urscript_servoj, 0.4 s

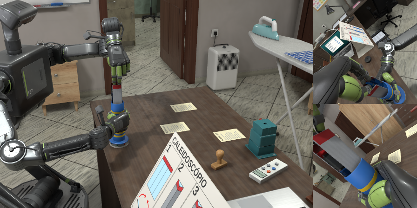R joints 51 36 -52 82 138 -54 6, 492 -28 138, -54 83 -11, 84 55 3, 14, tips 16 32 122, 21 61 123, 4 61 122, -13 59 119, -27 72 109. L joints 97 11 -58 77 83 -87 9, 511 -54 291, 1 -1 -100, -55 84 -1, 5, tips 15 -37 124, 23 -57 125, 6 -58 125, -10 -40 66, -21 -39 60. Torso joints 286. Base. Camera 991 -1218 796, -23 87 -44, 97 26 0
servoj([0.8988, 0.6318, -0.9071, 1.4259, 2.4098, -0.9362, 0.1073]) # right
rq_move(218) # right
set_thumb([0.016, 0.032, 0.122]) # right
set_index([0.021, 0.061, 0.123]) # right
set_middle([0.004, 0.061, 0.122]) # right
set_ring([-0.013, 0.059, 0.119]) # right
set_little([-0.027, 0.072, 0.109]) # right
servoj([1.6955, 0.1885, -1.0175, 1.3406, 1.4418, -1.5107, 0.1550]) # left
rq_move(241) # left
set_thumb([0.015, -0.037, 0.124]) # left
set_index([0.023, -0.057, 0.125]) # left
set_middle([0.006, -0.058, 0.125]) # left
set_ring([-0.010, -0.040, 0.066]) # left
set_little([-0.021, -0.039, 0.060]) # left
set_torso([0.286])
set_base([0.000, 0.000, 0.0000])

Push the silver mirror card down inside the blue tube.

servoj([0.9016, 0.6327, -0.9079, 1.4266, 2.4088, -0.9362, 0.1103]) # right
rq_move(255) # right
set_thumb([0.018, 0.051, 0.116]) # right
set_index([0.020, 0.050, 0.120]) # right
set_ring([-0.012, 0.057, 0.118]) # right
set_little([-0.027, 0.070, 0.108]) # right
servoj([1.5980, 0.2297, -1.0566, 1.4418, 1.3912, -1.4453, 0.1832]) # left
rq_move(254) # left
set_thumb([0.015, -0.040, 0.123]) # left
set_index([0.023, -0.055, 0.124]) # left
set_middle([0.006, -0.056, 0.124]) # left
set_ring([-0.010, -0.040, 0.063]) # left
set_little([-0.021, -0.039, 0.057]) # left
set_base([0.000, 0.000, -0.0001])
